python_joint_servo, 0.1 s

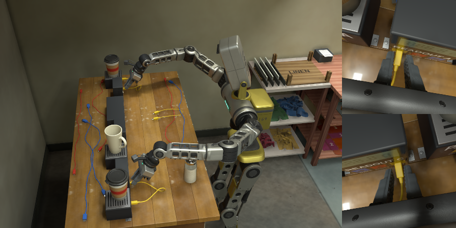R joints 115 50 -113 71 -86 59 20, 639 -371 1151, 58 0 -82, 1 -100 0, 19. L joints 117 50 -118 66 -80 56 14, 643 400 1151, 58 0 -82, 0 -100 0, 19. Torso joints 474. Base. Camera 643 1544 2411, -11 -78 -61, -99 14 0
right.servo_j([2.002, 0.880, -1.967, 1.236, -1.504, 1.026, 0.354])
right.gripper.move(0.019)
left.servo_j([2.041, 0.875, -2.064, 1.149, -1.393, 0.981, 0.248])
left.gripper.move(0.019)
torso.move(0.474)
base.move(0.000, 0.000, 0.000)

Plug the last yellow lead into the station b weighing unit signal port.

right.servo_j([2.071, 0.940, -1.958, 1.340, -1.521, 1.078, 0.389])
left.servo_j([2.116, 0.903, -2.077, 1.269, -1.446, 1.016, 0.355])
